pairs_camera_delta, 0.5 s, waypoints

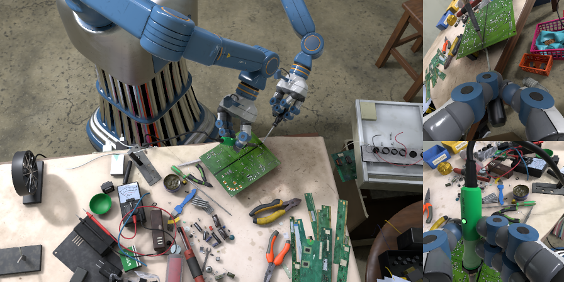R 40 -16 1199, -42 89 19, -74 -46 49, 14, tips 0 -46 120, 14 -9 106, -16 -10 106. L 213 -92 1352, -43 90 6, -55 -31 77, 0, tips 0 15 117, 16 1 115, -15 -16 118. Camera 1196, 2 -46 -89

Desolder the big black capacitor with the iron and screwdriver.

R: position x=+0 y=+0 z=+0 rotation rx=+0.0 ry=-0.4 rz=+0.1 grip=-13 thumb thumb_x=+0 thumb_y=+16 thumb_z=-2 index index_x=+1 index_y=-10 index_z=-12 middle middle_x=+1 middle_y=-6 middle_z=-7 | L: position x=+0 y=+0 z=+0 grip=-1 thumb thumb_x=-1 thumb_y=-9 thumb_z=-5 index index_x=+0 index_y=+1 index_z=+0 middle middle_x=+6 middle_y=+14 middle_z=-8
